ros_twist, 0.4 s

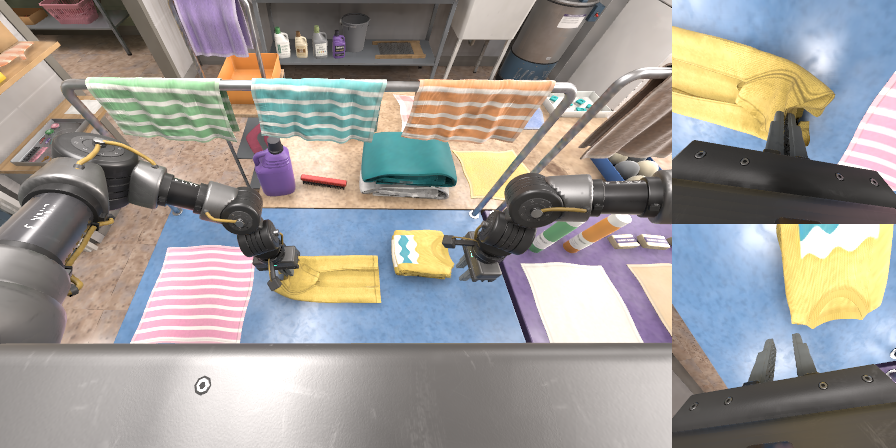R 371 -341 981, 0 -1 -100, 100 -1 0, 24. L 395 139 918, 0 -17 -99, 1 99 -17, 3. Base. Head 0 58. Camera 119 0 1626, 53 0 -85, 0 -100 0

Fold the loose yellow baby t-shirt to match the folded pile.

right_twist: {linear: {x: 0.000, y: 0.000, z: 0.000}, angular: {x: 0.00, y: 0.00, z: 0.00}}
right_gripper: {position: 0.024}
left_twist: {linear: {x: 0.000, y: -0.060, z: 0.061}, angular: {x: 0.05, y: 0.00, z: 0.00}}
left_gripper: {position: 0.002}
cmd_vel: {linear: {x: 0.000, y: 0.000}, angular: {z: 0.000}}
head: {pan: 0.00, tilt: 0.00}
